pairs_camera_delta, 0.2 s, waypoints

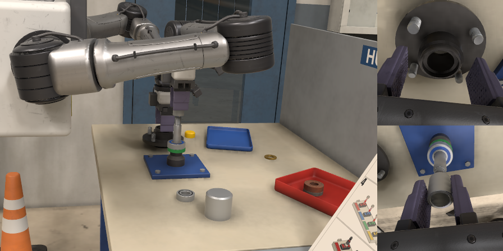R -24 -56 1252, -6 96 28, 22 29 -93, 28. L -73 -6 1460, -6 96 28, 23 28 -93, 74. Base. Camera 471, 6 -96 -28

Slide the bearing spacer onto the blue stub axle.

R: position x=-2 y=+35 z=+10 rotation rx=-0.1 ry=+0.0 rz=-0.2 grip=-28 | L: position x=-3 y=+21 z=+5 rotation rx=-0.6 ry=-0.1 rz=+0.1
